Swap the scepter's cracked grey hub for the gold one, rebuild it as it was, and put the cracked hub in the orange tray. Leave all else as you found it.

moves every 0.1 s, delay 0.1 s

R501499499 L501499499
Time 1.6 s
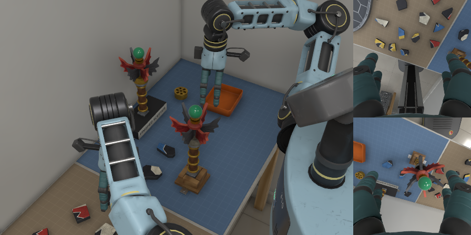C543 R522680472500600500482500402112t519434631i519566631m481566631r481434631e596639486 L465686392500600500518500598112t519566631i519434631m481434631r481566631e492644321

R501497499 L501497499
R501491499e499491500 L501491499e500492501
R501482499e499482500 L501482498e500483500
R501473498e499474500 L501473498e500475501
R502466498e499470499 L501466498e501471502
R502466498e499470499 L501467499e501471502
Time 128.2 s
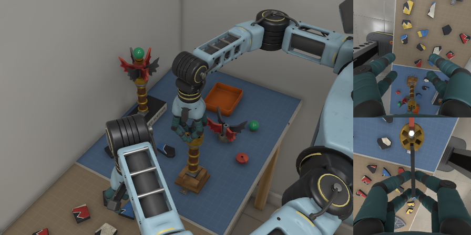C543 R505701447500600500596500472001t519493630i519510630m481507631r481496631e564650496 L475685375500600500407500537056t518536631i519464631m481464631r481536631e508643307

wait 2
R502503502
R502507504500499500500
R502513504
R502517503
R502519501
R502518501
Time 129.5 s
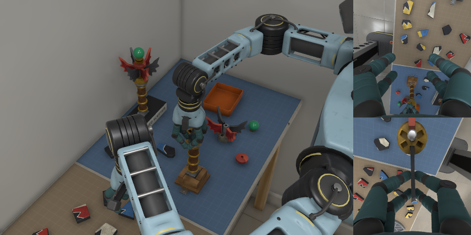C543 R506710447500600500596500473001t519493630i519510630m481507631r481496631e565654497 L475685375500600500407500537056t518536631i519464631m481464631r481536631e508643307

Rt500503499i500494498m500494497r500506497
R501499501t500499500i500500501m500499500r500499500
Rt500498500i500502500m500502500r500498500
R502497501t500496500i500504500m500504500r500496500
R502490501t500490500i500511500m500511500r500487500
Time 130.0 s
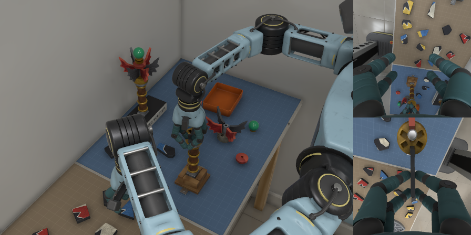C543 R506710447500600500596500473005t519490631i519512631m481509631r481494631e565654497 L475685375500600500407500537056t518536631i519464631m481464631r481536631e508643307

R502480500t500486500i500514500m500513500r500484500
R501466500t500490500i500509500
R503456504501503500500i500503500
R514461525504514497500
R528473549508528493500
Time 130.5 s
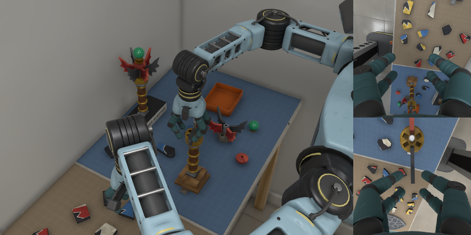C543 R506698449501600501595500469030t519477631i519523631m481522631r481478631e565648498 L475685375500600500407500537056t518536631i519464631m481464631r481536631e508643307

R538485568511539490500e530484531
R543491578512545488500e535478532
R545494582513548487500e537473529
R545497581513549487500e537477526
R544510578512551485500e533483521
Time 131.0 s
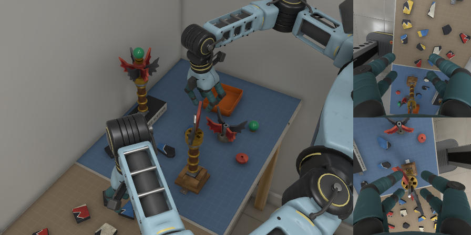C543 R520694475516598510568496427029t519477631i519523631m481522631r481478631e576642508 L475685375500600500407500537056t518536631i519464631m481464631r481536631e508643307

R542527573511553484500e527496517
R537548563508553482500e516513512
R532565553505551482500e508527508
R529576545502549482500
R527581540501548482500
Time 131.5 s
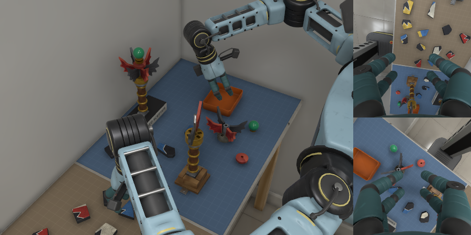C543 R535708500543591499504497400029t519477631i519523631m481522631r481478631e586642515 L475685375500600500407500537056t518536631i519464631m481464631r481536631e508643307

R526582537499547483500
R524580533497545484500
R518570524496539488500
R512557515497530491500
R507536507498519495500
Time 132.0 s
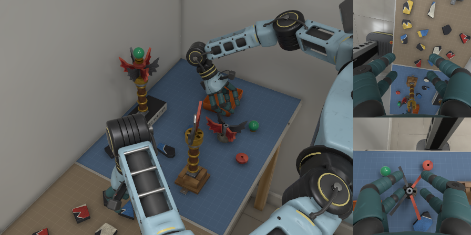C543 R544740513551578463442499418029t519477631i519523631m481522631r481478631e582664511 L475685375500600500407500537056t518536631i519464631m481464631r481536631e508643307

R503519502
hold
hold
hold
hold
R501509498
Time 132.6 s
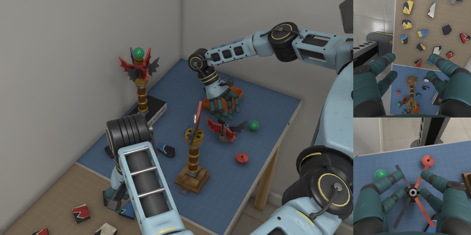C543 R545745513550576458436500423029t519477631i519523631m481522631r481478631e581668509 L475685375500600500407500537056t518536631i519464631m481464631r481536631e508643307

R502518497500498500500
R502527497
R502530498
R501528499
R501523499
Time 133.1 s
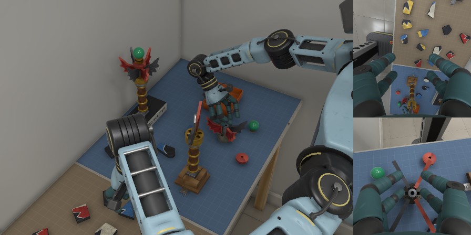C543 R545752513550576459437500422029t519477631i519523631m481522631r481478631e577673504 L475685375500600500407500537056t518536631i519464631m481464631r481536631e508643307

R502514499501500501500
hold
hold
hold
hold
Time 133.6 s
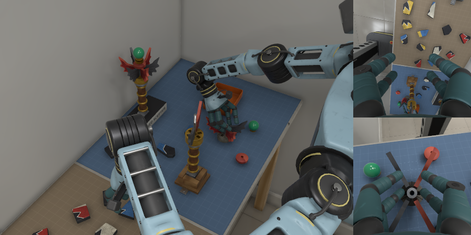C543 R545758512550576459437500422029t519477631i519523631m481522631r481478631e573679497 L475685375500600500407500537056t518536631i519464631m481464631r481536631e508643307

hold
hold
R502499499
Rt500504500i500496500m500495500r500505500
hold
Rt500504500i500496500m500495500r500505500
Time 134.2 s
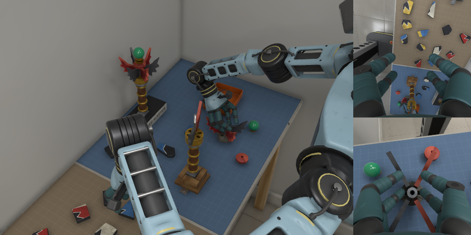C543 R545758513550577460437500422026t519479631i519521631m481521631r481480631e573679497 L475685375500600500407500537056t518536631i519464631m481464631r481536631e508643307

Rt500504500i500496500m500495500r500505500
Rt500504500i500496500
Rt499500500i500499500m500498499r500502499
Rt500502499i500495498m500494497r500506497
hold
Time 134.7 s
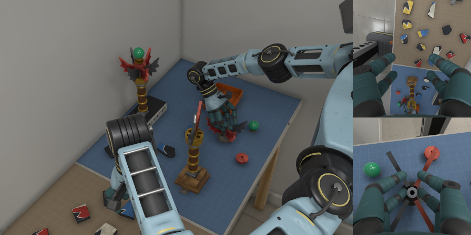C543 R545758513550577460437500422017t518483631i519516631m481516631r481484631e573679497 L475685375500600500407500537056t518536631i519464631m481464631r481536631e508643307

Rt500503499i500495498m500493498r500508498
hold
Ri500498500
hold
Rr500506498
hold
R502494500
R502484500
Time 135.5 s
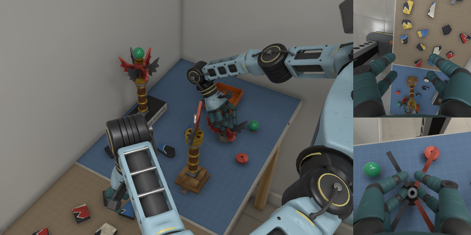C543 R545758513550577460437500422009t518486630i519511629m481515631r481486631e573679497 L475685375500600500407500537056t518536631i519464631m481464631r481536631e508643307

R502474499
R502466499
R502457498500499500500
R502446498
R498436493499493500500
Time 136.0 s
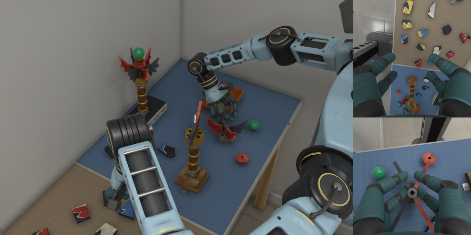C543 R545747513550577460437500422008t518486630i519511629m481515631r481486631e579670507 L475685375500600500407500537056t518536631i519464631m481464631r481536631e508643307

R492427485499485500500
R485423475499475499500
R479421468500467499500e478455490
R476422463500461499500e468448479
R475422461500459499500e467442471
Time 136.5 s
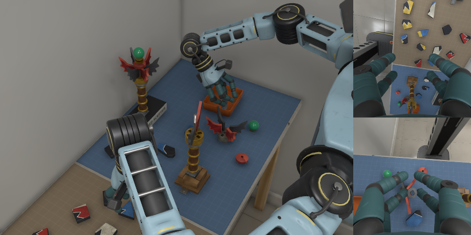C543 R540719506558577475460500408008t518486630i519511629m481515631r481486631e582655512 L475685375500600500407500537056t518536631i519464631m481464631r481536631e508643307

R474424459500458499500e466443463
R473427457500457499500e467446455
R469437451500456499500e465456447
R463452443500455499500e463466436
R459469436500456499500e462480429
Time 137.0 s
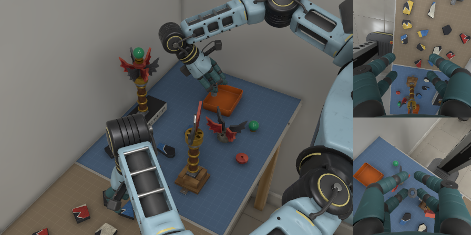C543 R526689487562577516524500403008t518486630i519511629m481515631r481486631e566630494 L475685375500600500407500537056t518536631i519464631m481464631r481536631e508643307

R456484432500458500500e463494425
R460494437500463500500
R467500447500470500500
R478501463499479500500
R489501480499488501500
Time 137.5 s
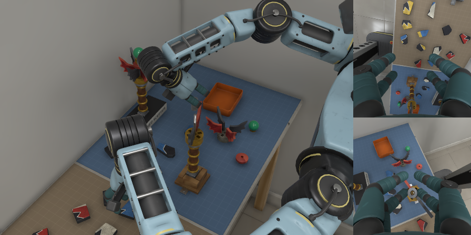C543 R511685466550576542564500423008t518486630i519511629m481515631r481486631e556629472 L475685375500600500407500537056t518536631i519464631m481464631r481536631e508643307

R496501492
hold
hold
R502500500500500500500
hold
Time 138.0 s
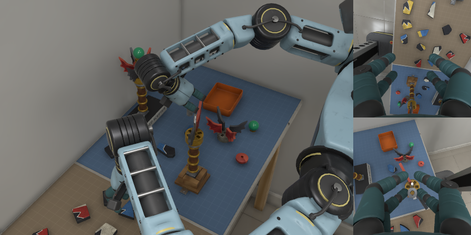C543 R509686463546577545570500428008t518486630i519511629m481515631r481486631e554630467 L475685375500600500407500537056t518536631i519464631m481464631r481536631e508643307

R506501504
R513504512
R516508515
R514511513
R509513508
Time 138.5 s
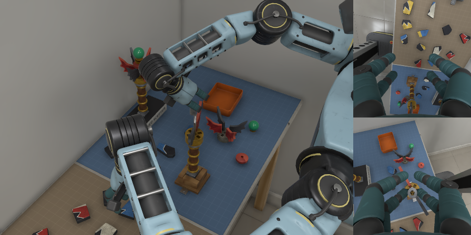C543 R512687466546577545570500428008t518486630i519511629m481515631r481486631e555629471 L475685375500600500407500537056t518536631i519464631m481464631r481536631e508643307

R505513503
R503517500
R502524500
R502532501
R502539501
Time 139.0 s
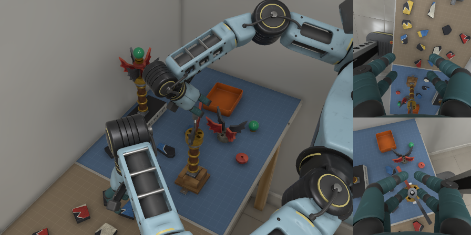C543 R513696467546576545569500428008t518486630i519511629m481515631r481486631e555632473 L475685375500600500407500537056t518536631i519464631m481464631r481536631e508643307

R502540501
R502536500
R502527500
R502516500
hold
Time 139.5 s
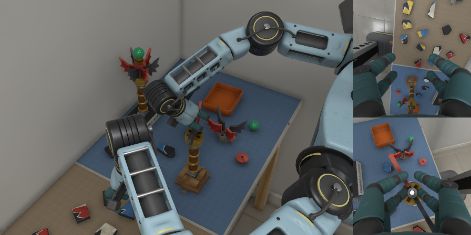C543 R513708467547576545569500428008t518486630i519511629m481515631r481486631e553639472 L475685375500600500407500537056t518536631i519464631m481464631r481536631e508643307

hold
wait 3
Rt500499500i500501500m500495498r500505498
Rt500496501i500505501m500500499r500500499
Rt500493501i500510502m500505500r500494500
R501497500t500492502i500511502m500507501r500492501
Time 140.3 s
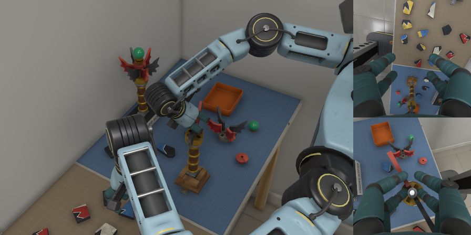C543 R513709467546577545570500428013t518484630i519513630m481516630r481485631e553640472 L475685375500600500407500537056t518536631i519464631m481464631r481536631e508643307

R501489500t500495501i500508501m500507501r500492500
R502477500m500504500r500496500
R502460500t500499500
R504449505500502501500
R510455526498514505500
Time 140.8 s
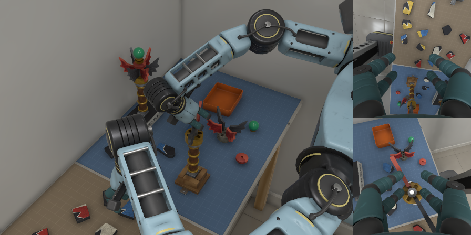C543 R513704467546577545570500428028t518478631i519522631m481523631r481477631e554636473 L475685375500600500407500537056t518536631i519464631m481464631r481536631e508643307

R517468550496528509500
R524483571494540513500e536482563
R527494580493547515500
R527511577494551517500
R526528569496552518500
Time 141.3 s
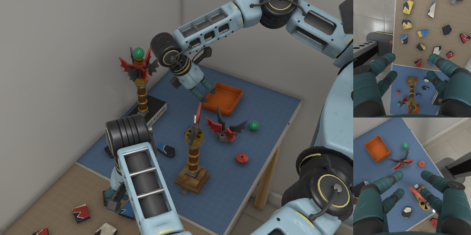C543 R518692485548584523540503408029t518477631i519523631m481523631r481477631e565627491 L475685375500600500407500537056t518536631i519464631m481464631r481536631e508643307

R523547557499552518500
R520560547501550518500e543528545
R519569542503549517500e540531538
R518571541505548516500e542537534
R520568545508547515500e541534528
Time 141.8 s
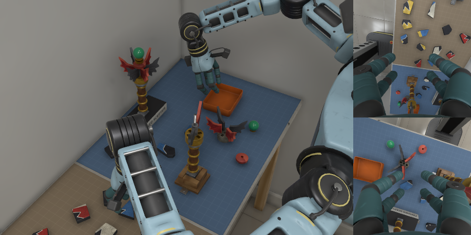C543 R527709507531595493471502404029t518477631i519523631m481523631r481477631e583634511 L475685375500600500407500537056t518536631i519464631m481464631r481536631e509643307

R521565548510547514500e541533523
R522560551512546514500e537530518
R521556549512544512500e531527513
R517549537511537510500
R511540523509529507500
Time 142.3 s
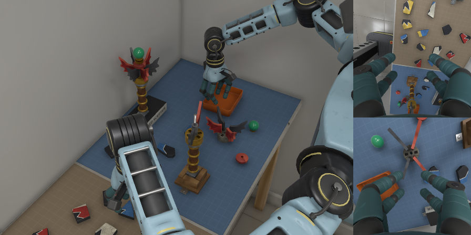C543 R534735525507599493419502441029t518477631i519523631m481523631r481477631e598646520 L476685375500600500407500537056t518536631i519464631m481464631r481536631e508643307

R506527511506518505500
hold
hold
hold
hold
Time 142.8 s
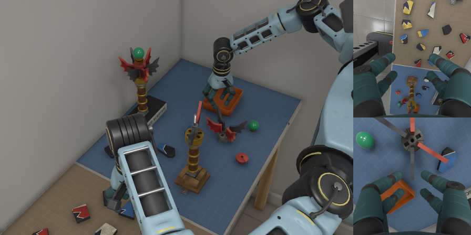C543 R536746532500600500407500464029t518477631i519523631m481523631r481477631e601651521 L475685375500600500407500537056t518536631i519464631m481464631r481536631e508643307

hold
R500513500t500505500i500495500m500496500r500505500
R500527500
R500535499i500496500m500496500r500504500
R500534499t500504499i500495499m500495499r500505499
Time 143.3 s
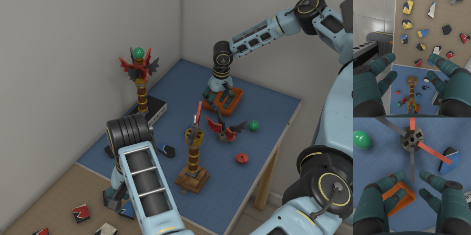C543 R536752532500600500407500464021t518482631i519519631m481519631r481482631e599654520 L475685375500600500407500537056t518536631i519464631m481464631r481536631e508643307

R501524499t501500500i500499500m500499500r500501500
R501513499t500499500
R501505499501500500500
Rr500499500
Ri500501500
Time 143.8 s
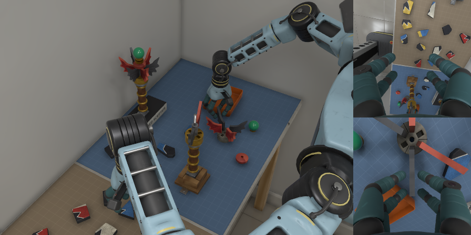C543 R536759532500600500407500464019t518482631i519517631m481518631r481483631e597657519 L475685375500600500407500537056t518536631i519464631m481464631r481536631e508643307

hold
R501499500t500505500i500496500m500496500r500504500
hold
Rt500505500r500504500
Rt500505500i500496500m500496500r500504500
Rt500505500i500496500m500496500r500504500
